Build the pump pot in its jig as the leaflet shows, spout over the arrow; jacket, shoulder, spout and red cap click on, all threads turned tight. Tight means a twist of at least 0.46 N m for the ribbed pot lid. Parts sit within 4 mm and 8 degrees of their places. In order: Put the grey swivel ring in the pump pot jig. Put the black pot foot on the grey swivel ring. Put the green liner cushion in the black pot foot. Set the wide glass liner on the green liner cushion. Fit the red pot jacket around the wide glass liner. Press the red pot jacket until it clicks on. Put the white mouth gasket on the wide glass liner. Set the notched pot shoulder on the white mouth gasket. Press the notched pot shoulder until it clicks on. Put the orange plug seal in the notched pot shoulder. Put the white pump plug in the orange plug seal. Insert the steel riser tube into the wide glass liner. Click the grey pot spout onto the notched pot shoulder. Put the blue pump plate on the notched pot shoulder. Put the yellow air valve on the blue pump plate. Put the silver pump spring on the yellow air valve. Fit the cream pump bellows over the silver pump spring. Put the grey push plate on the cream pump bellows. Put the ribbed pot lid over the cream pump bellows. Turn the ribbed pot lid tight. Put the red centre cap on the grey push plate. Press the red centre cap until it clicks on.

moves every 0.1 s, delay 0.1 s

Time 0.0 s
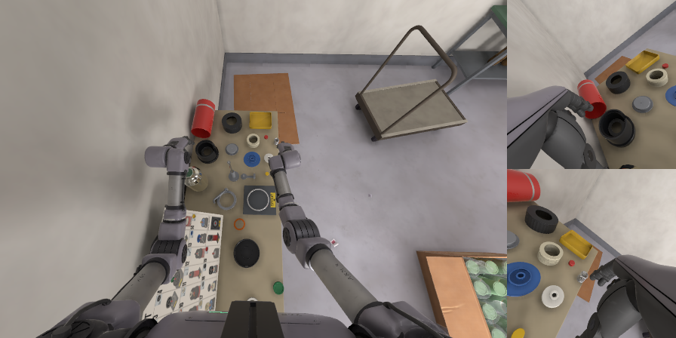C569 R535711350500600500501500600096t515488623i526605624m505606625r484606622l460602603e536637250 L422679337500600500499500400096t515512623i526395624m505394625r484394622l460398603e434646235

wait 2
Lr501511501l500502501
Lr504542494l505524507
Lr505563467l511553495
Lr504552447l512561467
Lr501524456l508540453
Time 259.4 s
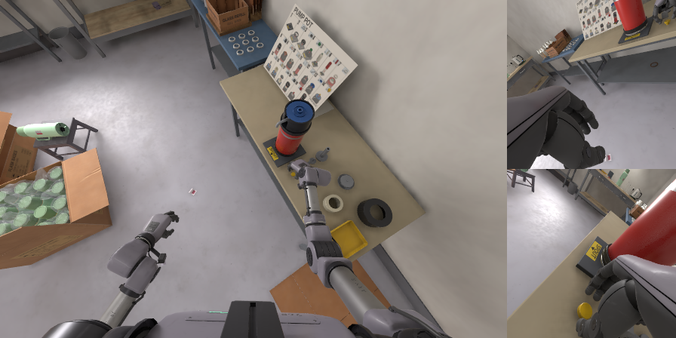C570 R555724324500600500454500589036t515521624i523573625m505572625r489540566l473538559e553649230 L414688256500600500481500402026t515474624i522433625m505432625r489460566l473462560e390615157

R500503500
hold
Rt500501500i500498500m500499500
Rt500504500i499495500m500496500
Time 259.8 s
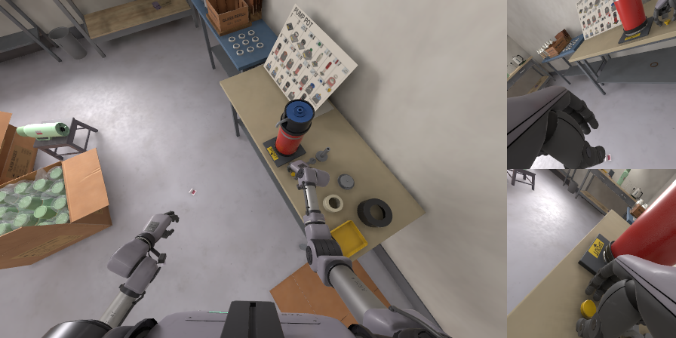C570 R555726324500600500454500589036t515521624i523573625m505572625r489540566l473538559e553649230 L414688256500600500481500402026t515474624i522433625m505432625r489460566l473462560e390615157

hold
Rt500504501i499495500m500496501
Rt500503501i499494500m500496501
Rt500504500m500495500
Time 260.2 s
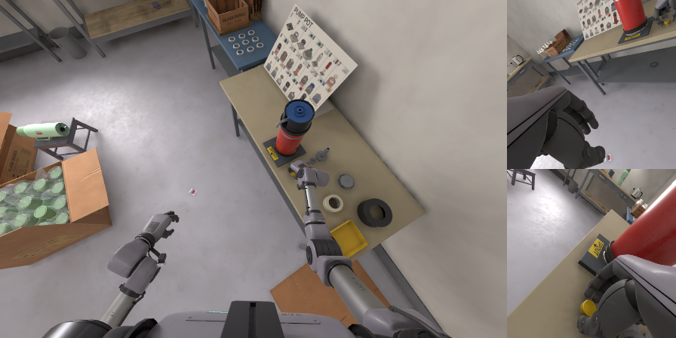C570 R555726324500600500454500589027t515525624i522567626m505568625r489540566l473538559e553649230 L414688256500600500481500402026t515474624i522433625m505432625r489460566l473462560e390615157

Rt500506500i499494500m500494500
Rt500506500i499494500m500494500
Rt499500500i500498500m500494500
Rt500504499i500497499m500498499
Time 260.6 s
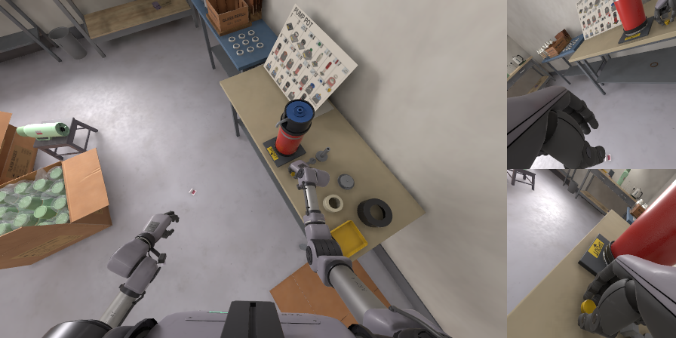C570 R555726324500600500454500589019t515528625i522562626m505562626r489540566l473538559e553649230 L414688256500600500481500402026t515474624i522433625m505432625r489460566l473462560e390615157

Rt501510497i500496498m500497498r500501498l500500498
Rt502515496i500495498m500497497r500500497
Rt501511497i500496499m500497498l500500497
Rt501511497i500494499m500495498r500500497
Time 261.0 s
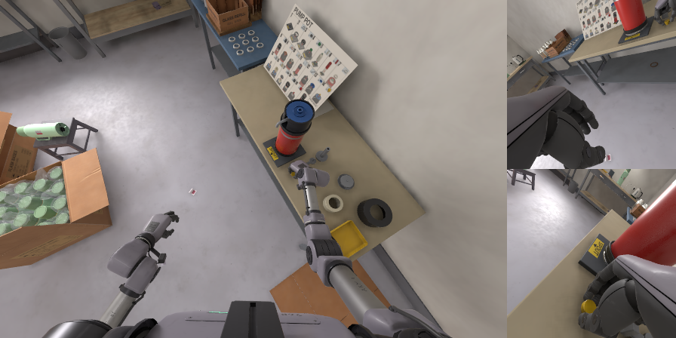C570 R555726324500600500454500589017t515530624i522561625m505562625r489540564l473538558e553649230 L414688256500600500481500402026t515474624i522433625m505432625r489460566l473462560e390615157

Rm500494498r500500497l500500498
Rl500500498
Rt501511497i499493498r500500497l500500498
Rl500500498
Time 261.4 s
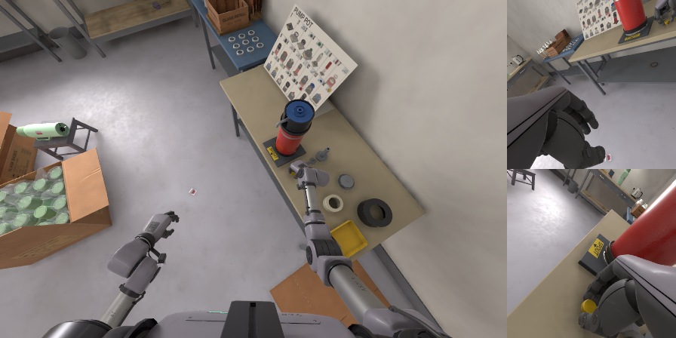C570 R555726324500600500454500589017t515530624i522561626m505562625r489540561l473538555e553649230 L414688256500600500481500402026t515474624i522433625m505432625r489460566l473462560e390615157

Rt501512497r500501497l500501498
R500498500m500494498l500501498
R500491500r500501498l500501498
R500481500t501513497r500501498
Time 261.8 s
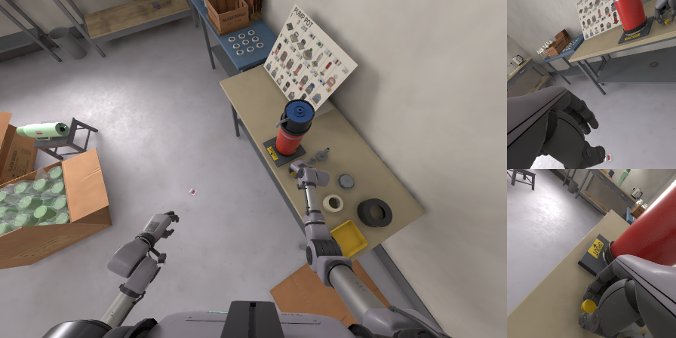C570 R555726324500600500454500589017t515530624i522561626m505562625r488541558l473538553e553649230 L414688256500600500481500402026t515474624i522433625m505432625r489460566l473462560e390615157

R500469501l500501499
R500458502i499493497m500493497r500501499
R499451504t502514496i499492497r500501500l500501499
R499447506r500501500
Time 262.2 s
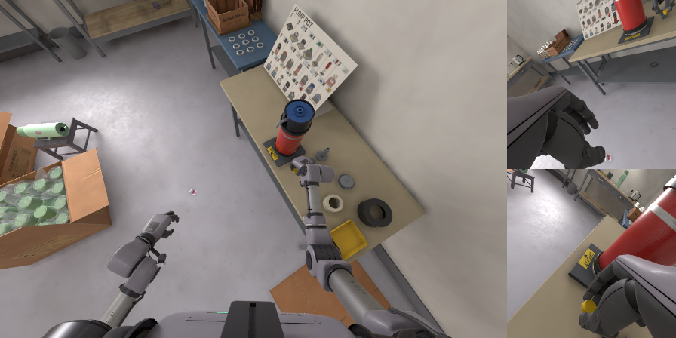C570 R555711325501600500454500589017t515530625i522561626m505562625r488542556l472539551e553650227 L414688256500600500481500402026t515474624i522433625m505432625r489460566l473462560e390615157

R499445508
R499446508
R499446508
R499447507
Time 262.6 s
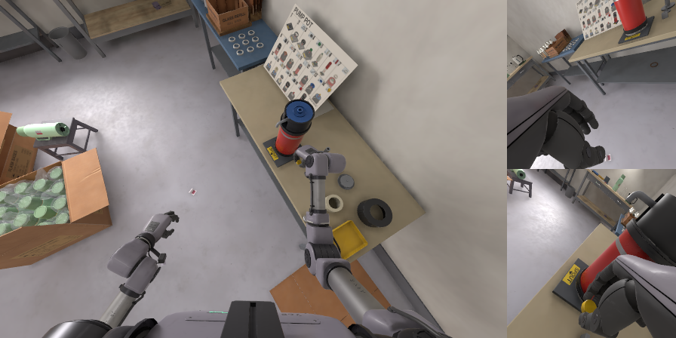C570 R554687327501600500454500589017t515530625i522561625m505562625r488543556l472540551e552649228 L414688256500600500481500402026t515474624i522433625m505432625r489460566l473462560e390615157

R499446508
R499446508
R499447508
R499446507
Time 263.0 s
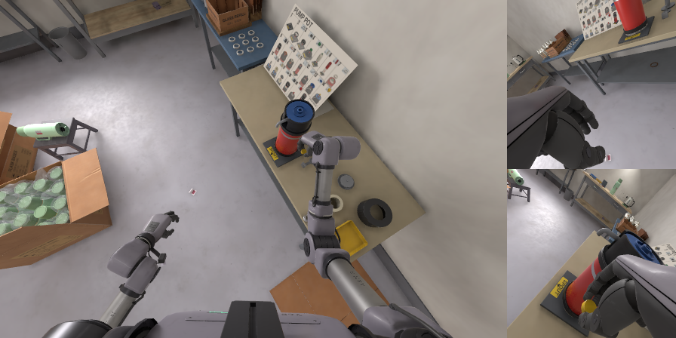C570 R554664331501600500454500589017t515530625i522561625m505562625r488543556l472540551e551646236 L414688256500600500481500402026t515474624i522433625m505432625r489460566l473462560e390615157

R499447508
R499448510
R498454515
R496462522
